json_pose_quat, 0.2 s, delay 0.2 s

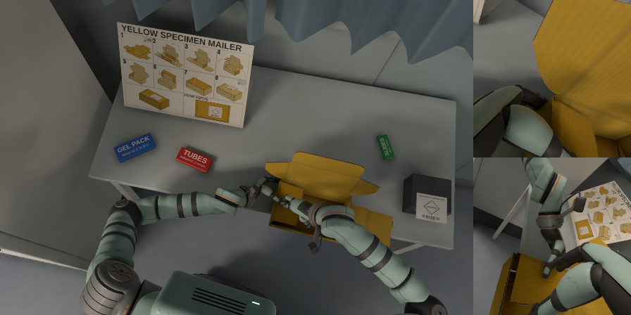R 427 -92 933, 0 -6 -100, 40 92 -5, 74, tips 13 -3 105, 18 81 107, 4 86 105. L 498 -33 856, 13 -94 -32, -84 -28 47, 81, tips 14 7 102, 17 -88 105, 3 -88 105. Base. Camera 130 -23 2070, 33 13 -94, 37 -93 0
{"right": {"position": [0.427, -0.092, 0.933], "rotation": [0.008, 0.203, 0.979, -0.027], "gripper": 0.074, "thumb": [0.013, -0.003, 0.105], "index": [0.018, 0.081, 0.107], "middle": [0.004, 0.086, 0.105]}, "left": {"position": [0.498, -0.033, 0.856], "rotation": [0.484, 0.729, -0.355, 0.328], "gripper": 0.081, "thumb": [0.014, 0.007, 0.102], "index": [0.017, -0.088, 0.105], "middle": [0.003, -0.088, 0.105]}, "base": [0.000, 0.000, 0.000]}

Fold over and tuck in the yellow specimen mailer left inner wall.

{"right": {"position": [0.432, -0.045, 0.917], "rotation": [0.038, -0.017, 0.999, -0.002], "gripper": 0.070, "index": [0.018, 0.083, 0.106], "middle": [0.004, 0.081, 0.105]}, "left": {"position": [0.497, -0.031, 0.854], "rotation": [0.484, 0.730, -0.355, 0.327], "gripper": 0.068, "thumb": [0.013, 0.004, 0.103], "index": [0.017, -0.087, 0.106], "middle": [0.003, -0.086, 0.105]}}
